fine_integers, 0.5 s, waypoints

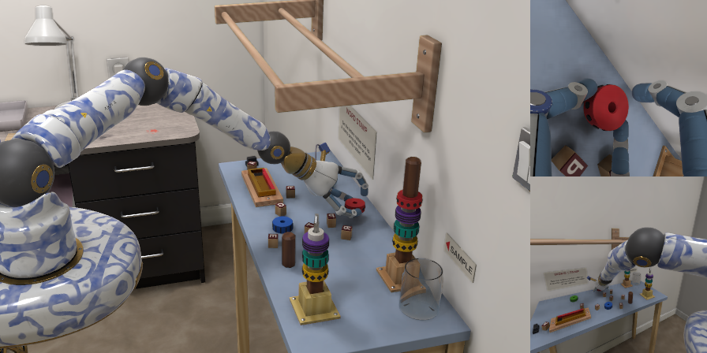R 674 400 53, 78 13 -61, 44 -80 40, 45, tips 0 -33 147, 21 12 144, -28 19 147. Base. Camera 492 -912 799, -2 89 -46, 100 2 -1
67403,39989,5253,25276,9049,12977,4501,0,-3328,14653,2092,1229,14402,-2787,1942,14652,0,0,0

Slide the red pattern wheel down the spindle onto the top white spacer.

65838,31426,11254,25562,9300,13871,2983,0,-2553,14465,2021,1203,14381,-2188,832,14352,-4,-10,0
